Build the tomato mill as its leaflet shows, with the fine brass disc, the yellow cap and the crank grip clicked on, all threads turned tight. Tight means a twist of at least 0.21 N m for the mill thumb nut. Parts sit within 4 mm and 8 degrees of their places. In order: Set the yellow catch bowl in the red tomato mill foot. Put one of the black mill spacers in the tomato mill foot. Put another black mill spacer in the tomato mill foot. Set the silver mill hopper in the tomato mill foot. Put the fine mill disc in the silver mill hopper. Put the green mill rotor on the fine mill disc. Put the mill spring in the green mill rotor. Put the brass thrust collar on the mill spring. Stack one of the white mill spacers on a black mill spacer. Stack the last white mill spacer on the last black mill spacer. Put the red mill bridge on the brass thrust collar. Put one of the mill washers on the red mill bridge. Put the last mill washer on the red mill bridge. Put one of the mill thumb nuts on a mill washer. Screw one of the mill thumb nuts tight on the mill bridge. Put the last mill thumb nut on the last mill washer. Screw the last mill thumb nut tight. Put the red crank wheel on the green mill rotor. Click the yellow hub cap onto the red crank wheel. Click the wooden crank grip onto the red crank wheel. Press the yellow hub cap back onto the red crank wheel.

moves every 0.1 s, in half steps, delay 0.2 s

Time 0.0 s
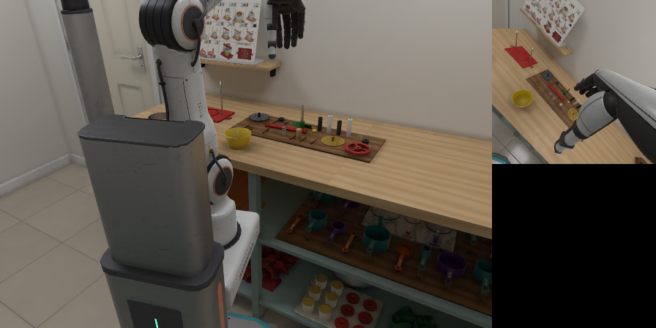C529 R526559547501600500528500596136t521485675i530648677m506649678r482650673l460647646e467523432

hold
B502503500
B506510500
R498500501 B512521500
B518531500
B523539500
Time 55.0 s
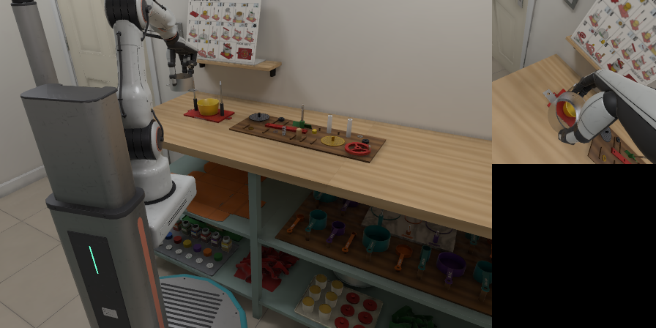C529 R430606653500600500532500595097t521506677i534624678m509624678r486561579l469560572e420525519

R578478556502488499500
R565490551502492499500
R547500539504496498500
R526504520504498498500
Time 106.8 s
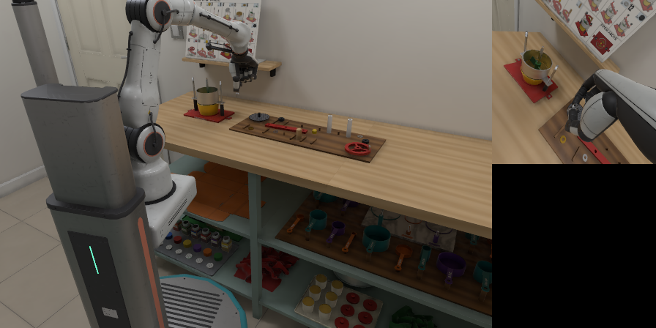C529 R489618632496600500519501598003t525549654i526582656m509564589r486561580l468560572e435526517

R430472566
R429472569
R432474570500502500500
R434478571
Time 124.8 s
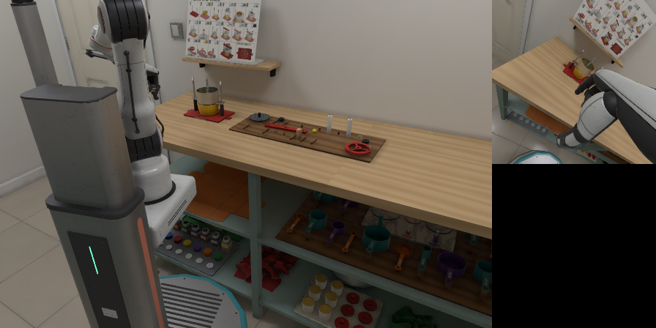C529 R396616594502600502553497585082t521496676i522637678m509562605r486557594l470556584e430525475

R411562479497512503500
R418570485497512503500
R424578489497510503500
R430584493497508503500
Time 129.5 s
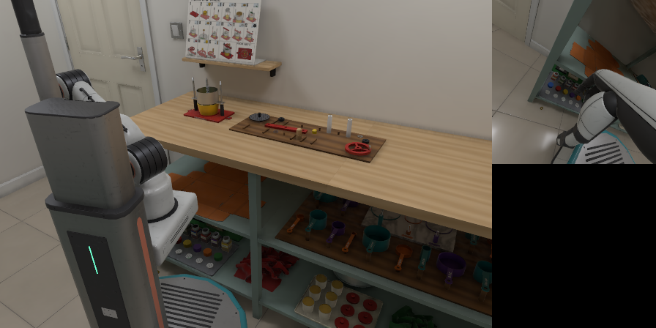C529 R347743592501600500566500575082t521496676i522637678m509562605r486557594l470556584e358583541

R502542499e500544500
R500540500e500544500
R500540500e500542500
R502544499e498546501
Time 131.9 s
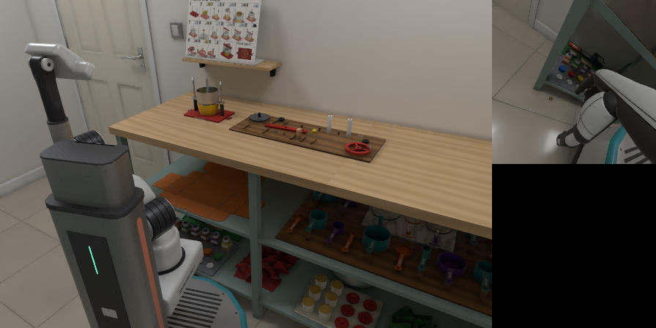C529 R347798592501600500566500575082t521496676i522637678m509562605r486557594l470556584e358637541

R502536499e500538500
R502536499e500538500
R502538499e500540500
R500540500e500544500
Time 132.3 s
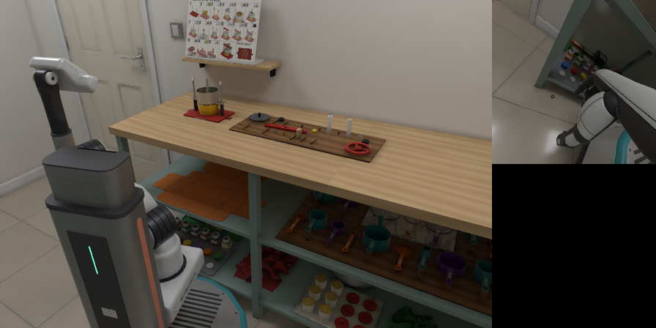C529 R347806592501600500566500575082t521496676i522637678m509562605r486557594l470556584e358646541

R500538500e500542500
R500538500e500540500
R500538500e500540500
R500534500e501538497
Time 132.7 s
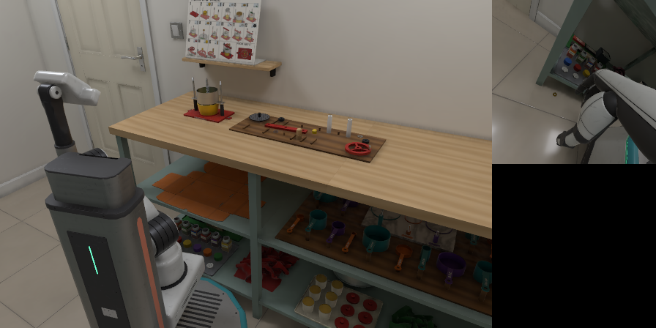C529 R347815592501600500566500575082t521496676i522637678m509562605r486557594l470556584e358655541

R502526499e505530496
R501520497e503524497
R500514500e500516500
hold
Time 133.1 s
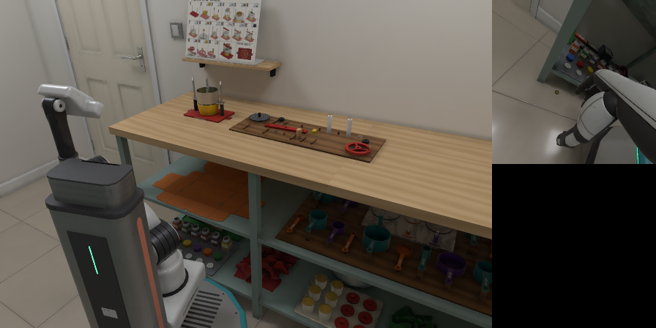C529 R347822592501600500566500575082t521496676i522637678m509562605r486557594l470556584e359663540

R500502500
hold
hold
hold
R501522502t500495500i500504500
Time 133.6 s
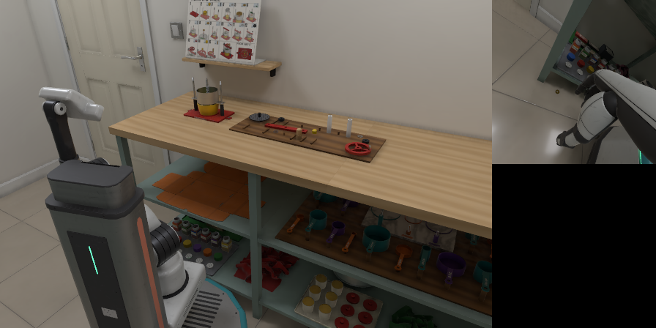C529 R347824592501600500566500575082t521496676i522637678m509562605r486557594l470556584e359664540

R502546504t500494500i500505500
R506566508
R507572517501498502500
R510576524499496503500
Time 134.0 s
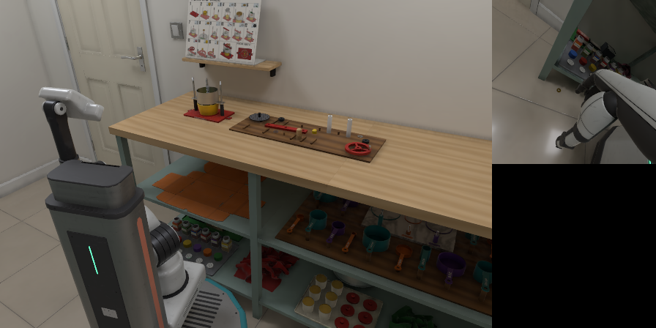C529 R347830592501600499566500575089t521491676i522642678m509562605r486557594l470556584e357669542

R511572532
R514568538501498502500
R516564543501496502500
R518560549
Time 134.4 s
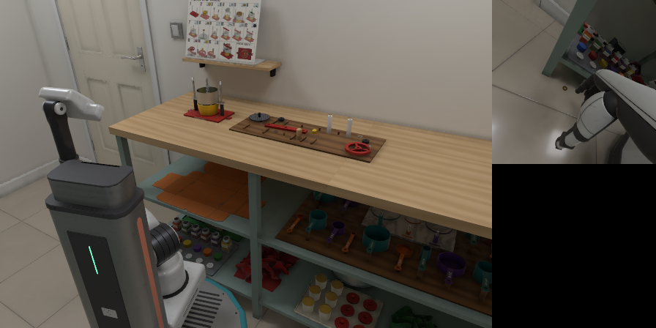C529 R349847598500600498565501576090t521490676i522642678m509562605r486557594l470556584e355683549

R518556549502498504500
R520546542502498504500
R518534533
R510516518
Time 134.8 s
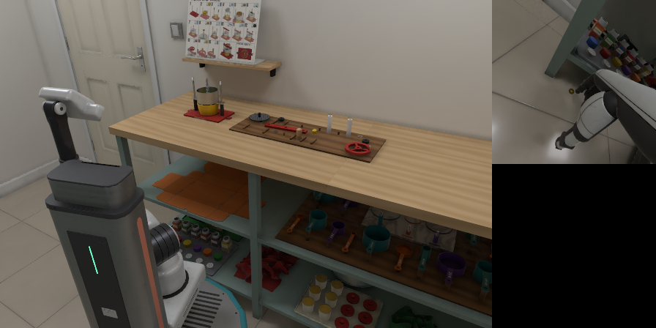C529 R353860608499600497563503577090t521490676i522642678m509562605r486557594l470556584e358696557

R502504506
hold
hold
hold
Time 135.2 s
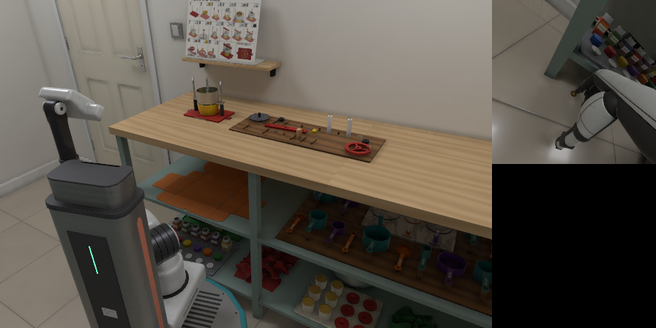C529 R355863612498600498563503578090t521490676i522642678m509562605r486557594l470556584e360701560

R500500500
R498504501
R496508502
R496508502
R499508503
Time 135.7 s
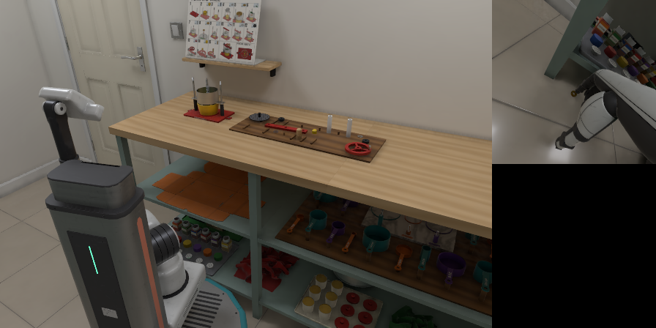C529 R355864612498600498563503577090t521490676i522642678m509562605r486557594l470556584e360702560

R500508500
R500508500
R498508501
R500508500
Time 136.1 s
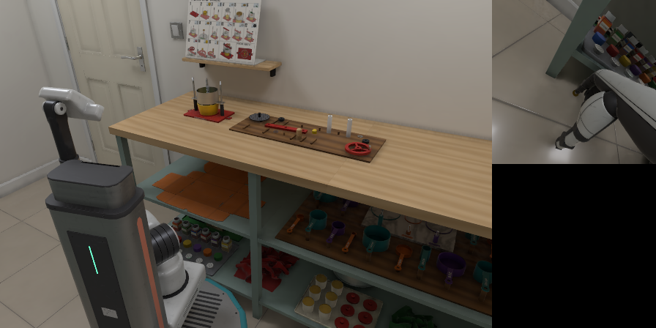C529 R354866612499600498563503577090t521490676i522642678m509562605r486557594l470556584e360704560

R500508500
R500506500
R500498500
R501496497
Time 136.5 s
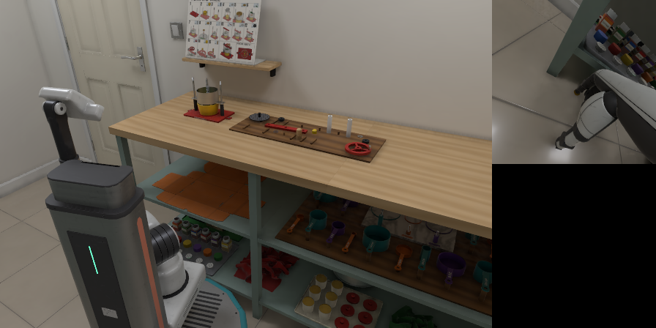C529 R354868612498600498563502577090t521490676i521642678m509562605r486557594l470556584e360706560

hold
hold
hold
hold
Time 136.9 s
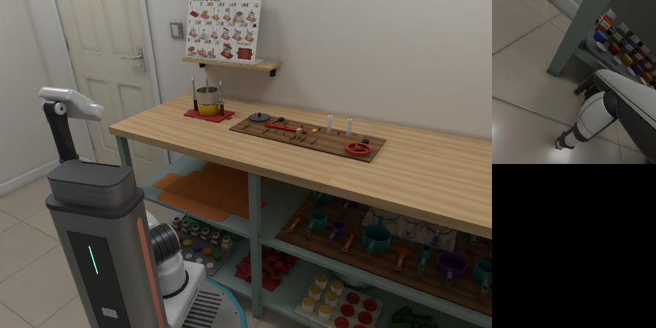C529 R354868612499600498563502577090t521490676i522642678m509562605r486557594l470556584e360706560

R500500500
R500502500i499499500
R496502491
R490500481
R485500474
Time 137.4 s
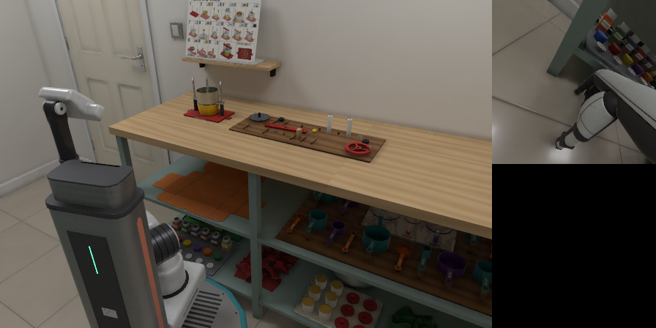C529 R354868612499600498563502577090t521490676i521643678m509562605r486557594l470556584e360706560

R482500473
R483500475i501498501
R485500474
R485500474i501497501
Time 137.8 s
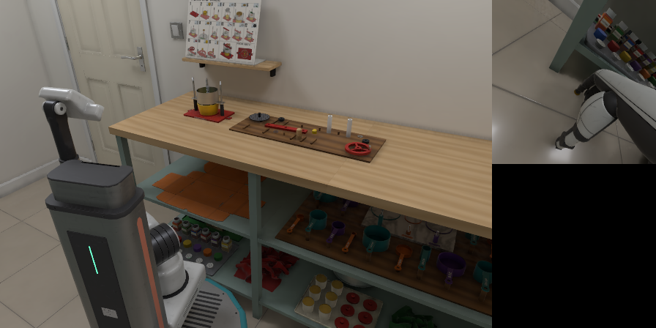C529 R351868607499600499563502578091t521490676i521643678m509562605r486557594l470556584e357706557

R484500472
R484500472i500497501
R485500474
R485500474
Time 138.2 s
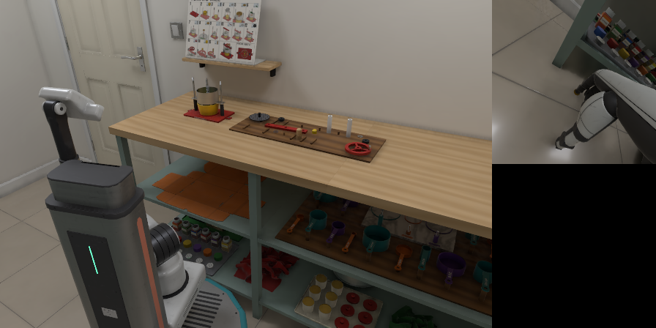C529 R347868601499600499563502577090t521490676i521642678m509562605r486557594l470556584e353705554

R485500474
R483500475i500497500
R486500478
R492500486
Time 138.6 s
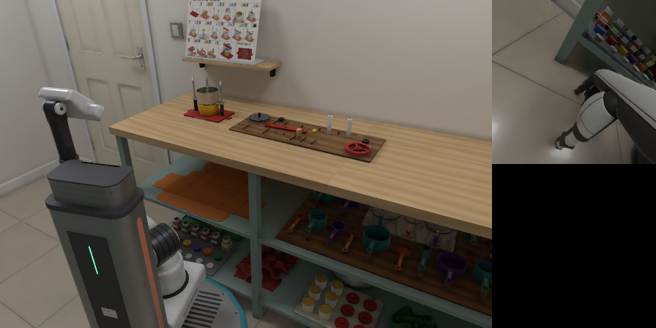C529 R344868596499600499563502577090t521490676i521642678m509562605r486557594l470556584e350705550

R498498496
R500490500
R500482500
R500476500i500502500
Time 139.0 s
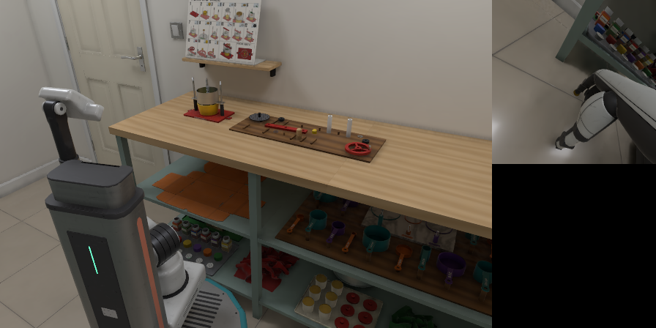C529 R342868593499600499563502577089t521490676i521640678m509562605r486557594l470556584e348705548

R501476502
R501484502
hold
hold
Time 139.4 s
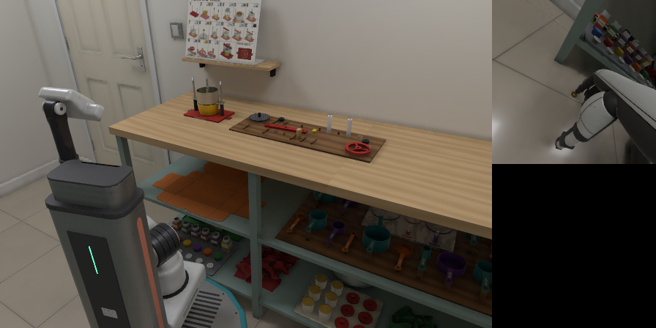C529 R342863593498600498563502578090t521490676i521642678m509562605r486557594l470556584e349700548

R503500503t500504500i500497500
R505498507t500510500i500491500
R508498508t500513500i500488500
R508498508t500513500i500489500
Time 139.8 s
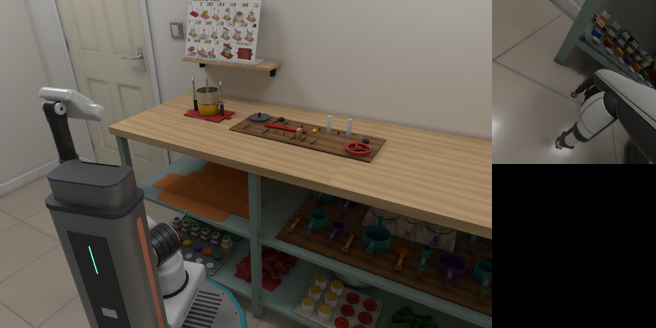C529 R343863594498600498563503577087t521493676i521640678m509562605r486557594l470556584e349700548

R508500508t500513500i500489500
R506498508t500513500i500489500
R508498510t500512500i500489500
R508498510t500510498i500489497
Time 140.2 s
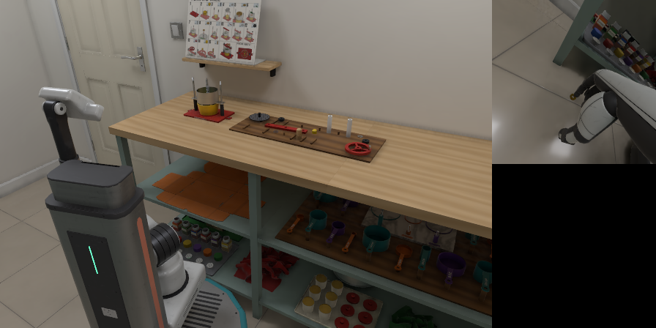C529 R344863595498600498563503578062t521509676i521624678m509562605r486557594l470556584e350700550

R508500508t500509493i500489490
R508498508502500499500t500510485i501488482
R508498508t501508485i502489482
R508498508t500503492i502490489
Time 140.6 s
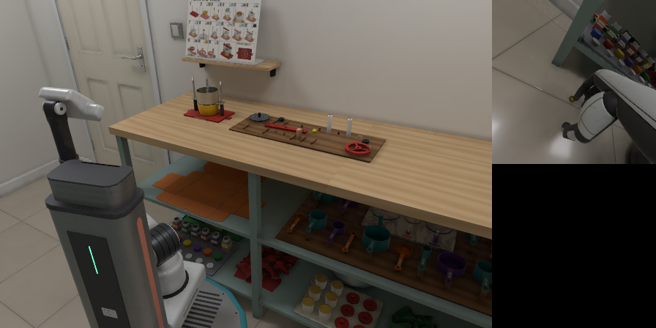C529 R346863597498600498563503577040t522523672i522608672m509562605r486557594l470556584e352700551

R508500508t502505492i502490496
R508498508t502510494i500498499
R508498508501500497500t502511494i501496499
R506498508t499499501m500500499r500500499
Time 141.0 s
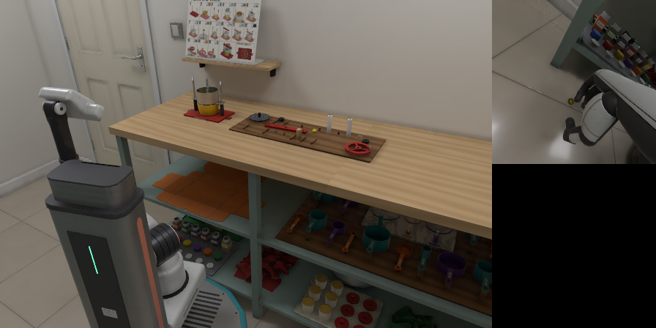C529 R348863599499600498563502578025t523531658i524595657m509562605r486557594l470556584e352700552

R508500508t499495500m500501500r500500499
R508498508t500499500r500499500
R508498508502500499500m500500501r500500501
R506498508t501506498i500497499m500500499r500500499l500500499
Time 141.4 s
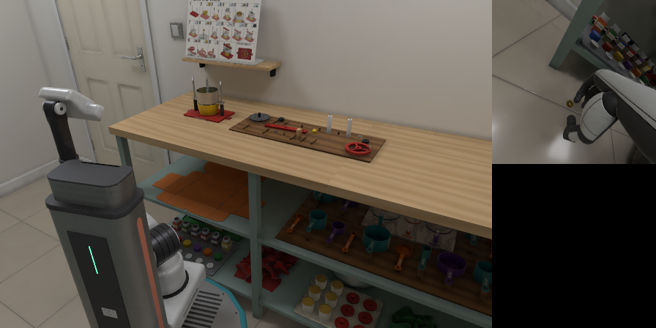C529 R349863601500600499563501578022t523534656i525593656m509562605r486557593l470556584e353700553

R508500508t500502499i499500500m500500501r500501500l500500501
R508500508t501503499i500498499m500500499r500500499l500500499
R508500508502500499500t500501501i499501501m500500501r500500501l500500501
R508500508t500501500i500499500
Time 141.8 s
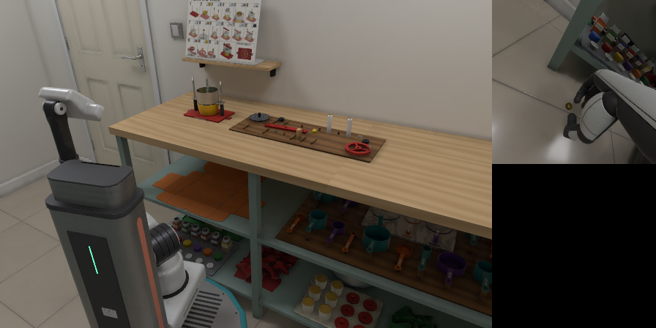C529 R351863603500600499563500578017t524539654i524592656m509562605r486557593l470556584e354701554

R508500508502500499500t500502499i500497499m500500498r500500498l501500498
R508500508t500501500i500500501m500500501r499500500l501500500
R507500506502500499500i500501500m500500501r500500501
R507502506r500500501l500500501
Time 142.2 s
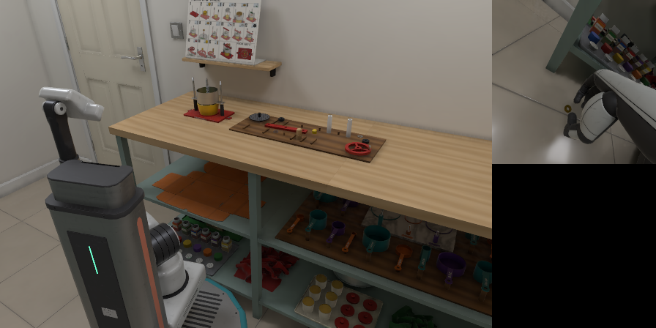C529 R352864604501600500563499578014t524541654i525591656m509562604r486557593l470556584e355701555

R506504508
R506504508502500499500
R507504506
R506506504
